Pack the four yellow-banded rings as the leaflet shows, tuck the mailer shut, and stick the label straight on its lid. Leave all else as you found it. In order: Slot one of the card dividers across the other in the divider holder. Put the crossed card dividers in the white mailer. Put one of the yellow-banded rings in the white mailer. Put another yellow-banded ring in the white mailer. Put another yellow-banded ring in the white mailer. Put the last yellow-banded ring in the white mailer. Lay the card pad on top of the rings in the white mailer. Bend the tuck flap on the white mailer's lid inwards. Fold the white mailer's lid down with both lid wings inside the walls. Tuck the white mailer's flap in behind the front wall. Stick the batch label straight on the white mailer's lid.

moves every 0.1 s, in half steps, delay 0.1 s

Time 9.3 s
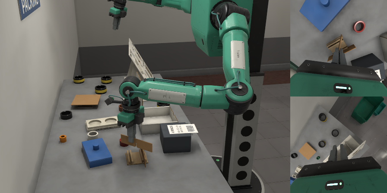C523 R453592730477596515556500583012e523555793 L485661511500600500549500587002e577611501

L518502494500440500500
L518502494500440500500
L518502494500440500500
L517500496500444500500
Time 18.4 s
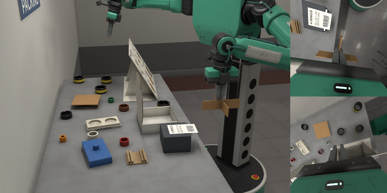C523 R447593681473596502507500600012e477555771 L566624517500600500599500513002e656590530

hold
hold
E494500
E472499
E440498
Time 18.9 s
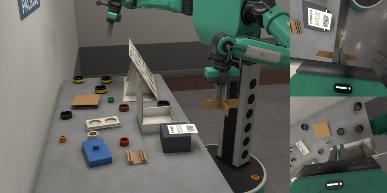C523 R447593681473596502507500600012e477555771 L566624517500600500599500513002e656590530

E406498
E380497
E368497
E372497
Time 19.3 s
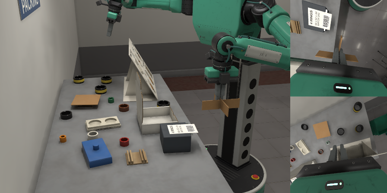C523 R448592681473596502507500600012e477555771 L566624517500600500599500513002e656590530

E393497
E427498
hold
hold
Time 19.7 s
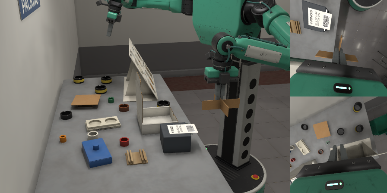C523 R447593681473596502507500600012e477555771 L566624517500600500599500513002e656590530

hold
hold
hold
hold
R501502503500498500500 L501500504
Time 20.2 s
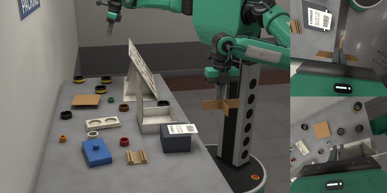C523 R447593681473596502507500600012e477555771 L566624517500600500599500513002e656590530

R489528507500490500500 L487512519
R477558511501480498500 L469526538
R462586512499468496500 L453540558
R453604513499460496500 L443546569
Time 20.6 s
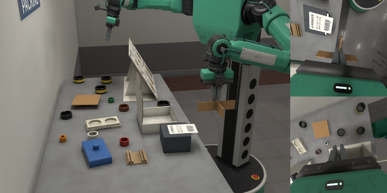C523 R444601683474596500497499600012e478557773 L562628522500600500599500513002e653592531

R451612512501454496500 L440548576
R454612509501452498500e502524501 L441544579
R457612506499452497500e499526496 L442536583
R462616505499454497500e494530487 L443530586499498502500e435518510
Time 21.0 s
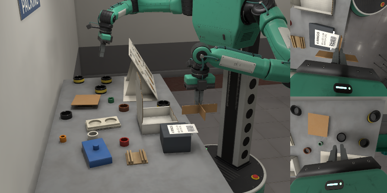C523 R433625685478597493464499593012e480563775 L549638538500600500599500513002e641601533

R475622506499462497500e492534480 L444522590e433510509
R485622507501470498500 L445512591e429514514
R495606509500480500500 L445508593e425506513
R502582507500488500500 L445508591e422504516
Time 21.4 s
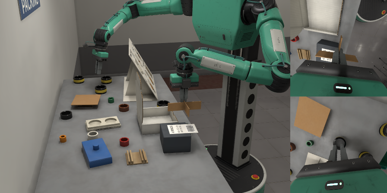C523 R428651686483598488441500581012e479570773 L536643558500600500599500514002e627605536

R505542504 L442518583
R504512501499498502500 L438532577
L434544570502498501500
L435550561
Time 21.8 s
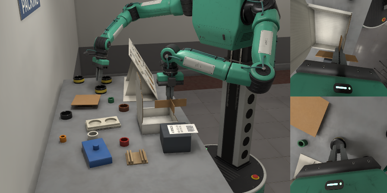C523 R428660687483598487438500579012e479573771 L521650577500600500599500514002e607610544

L446550548
L460540534
L480522518
hold
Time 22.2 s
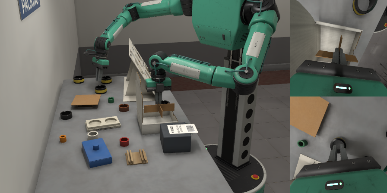C523 R428660687483598487438500579012e479573771 L512658585500600501599500515002e599613551

L503498499
hold
hold
hold
R503498499 L503498499
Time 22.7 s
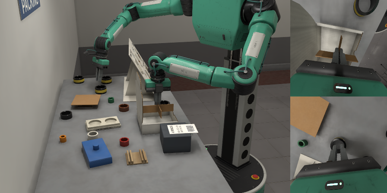C523 R428660687483598487438500579012e479573771 L512658585500600501599500515002e598614551

R503498497 L503498497
hold
hold
hold
L492504504
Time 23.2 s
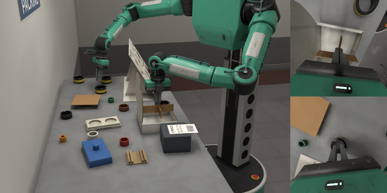C523 R428660687483598487438500579012e479573771 L512658585500600501599500515002e598614551

L483512506
L485524505
L497532503
L503540499
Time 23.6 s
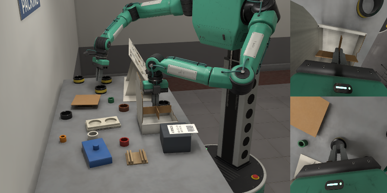C523 R428660687483598487438500579012e479573771 L509661586500600500599500515002e596614553

L503542497
L503538499
L504532501
L502524501
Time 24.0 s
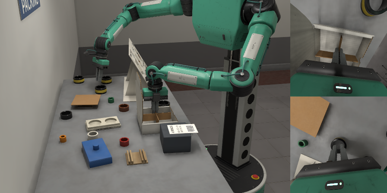C523 R428660687483598487438500579012e479573771 L509670585500600501599500515002e597617555

L502516501500500500520
hold
hold
hold
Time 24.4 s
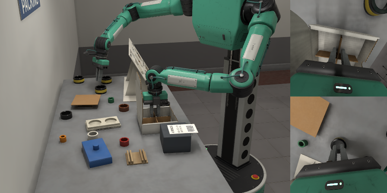C523 R428660687483598487438500579012e479573771 L509674586500600501599500515022e597618556

hold
hold
R508508501
R513522500
R513538500
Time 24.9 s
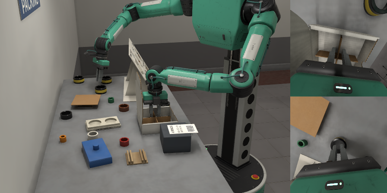C523 R429661687483598487438500579012e479574771 L509674586500600501599500515022e597618556

R506546500
R503544499 L503500499
R502536501500500500500
R502524501
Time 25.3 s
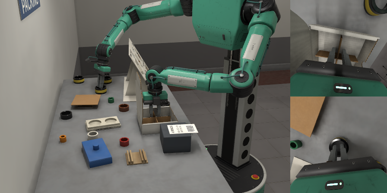C523 R430671687484598487438500579012e478577769 L509674586500600501599500515022e597618556

R503514499500500500519
R503506499
hold
hold
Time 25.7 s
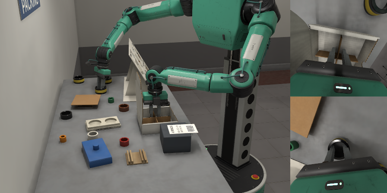C523 R430674687484598487438500579028e478579768 L509674586500600501599500515022e597618556

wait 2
R504476501 L502474501
R502452494 L504448501
R497428463500502500500e487478483 L504428501
R493414427500506500500e475482452 L512426496499496502496
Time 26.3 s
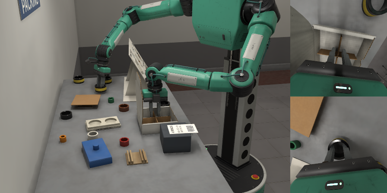C523 R429670687484598487438500579028e478577769 L509669586500600500599500515022e597617555

R496408407500510500500e470482438 L542440477501480503500
R502408407500510500500 L578462461505464504497
R512404409500510500500 L599476451505456504500
R522404412500510500500 L603482450504454506497
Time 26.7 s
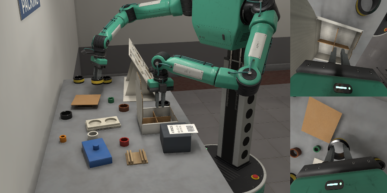C523 R428649667483598488444500583028e472572756 L520656580497600502595502532015e611615547

R533410416502512501500 L603488452504456506500
R545412418501512503500e480476431 L604492453505458504500
R561418420499512502500e484474434 L607490452505460504500
R574424427500512500500e487474438 L610486455505464504500
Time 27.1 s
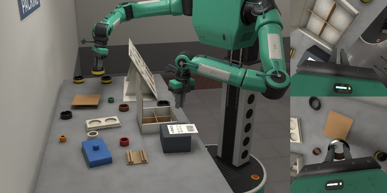C523 R434632651482598490450500587028e469569746 L538654571493600503582504557012e630615542

R588434434500514500500e489478436 L611480460503468503500
R597444440500514500500e492482435 L607476464503472503500
R607456447500512500500e494484440 L591474472502478501500
R613468452500512500500 L571476479502484501500
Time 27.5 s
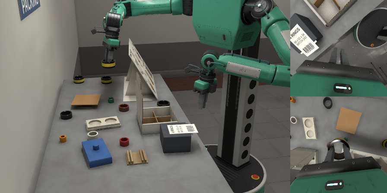C523 R452618636481598492459500591028e466563734 L561650562489599503565505576012e657607538

R618482458500512500500 L540484489
R619494460500510500500
R619506460501510498500
R617518460501510498500e509512416
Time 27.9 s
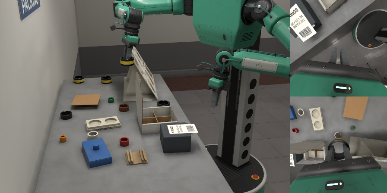C523 R477614626480598493467500594028e466563720 L571647559488599503559505580012e668599537

R614530456500510500500e517520408 L501498503
R609540453498510499500e521526408
R597556444498510499500
R579568435500510500500
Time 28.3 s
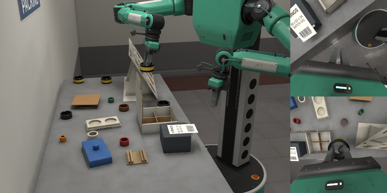C523 R501620615480598495474500597029e469566701 L571647559488599503560505580012e668599537

R556574423500508500500
R535580417498506499500
R511582410498506499500e548542426
R493580408498504499500e551538431
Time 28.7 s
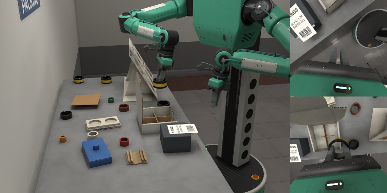C523 R514636599480598497481500598029e478577681 L571647558488599503560505580012e667600537

R475576406497504501500e551532438
R463572410
R459556421498502499500
R464540440498502499500
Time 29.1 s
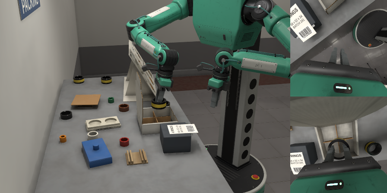C523 R510653578480598497484499599029e489584666 L571647559488599503560505580012e667599537

R477520470
R490504492
hold
hold
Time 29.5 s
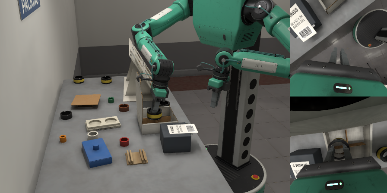C523 R505659570480598497485500599029e495587661 L571647559488599503560505580012e667599537

hold
hold
R499498504
R498498506 L501498504
hold
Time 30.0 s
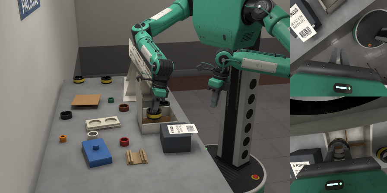C523 R505659570480598497485500599029e494587661 L571647559488599503560505580012e667599537

hold
hold
R478504496
R460510492
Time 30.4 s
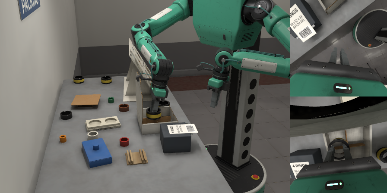C523 R504659570480598497485500599029e494587661 L571647559488599503560505580012e667600537

R468516495
R489518500
R501524503
R501530503e514512492
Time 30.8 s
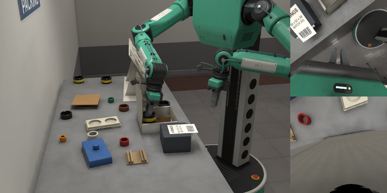C523 R499664569480598497485500599029e495588661 L571647559488599503560505580012e667600537

R501534503e514512492
R501532503
R501526503
R499518502
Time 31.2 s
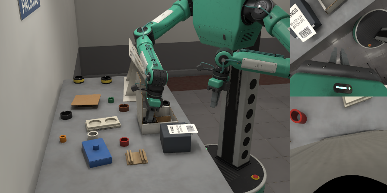C523 R499671569480598497485500599029e498591660 L571647559488599503560505580012e667600537

R501510503
hold
hold
R499498504500500500490
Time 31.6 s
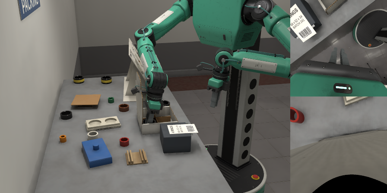C523 R499673569480598497485500599029e499593660 L571647559488599503560505580012e667600537

hold
hold
R501498503
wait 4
R503498503
hold
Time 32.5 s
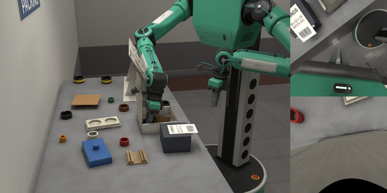C523 R499673569480598497485500599019e499593660 L571647559488599503560505580012e667600537

hold
hold
R499474504500500500497
R499448504
R499428504
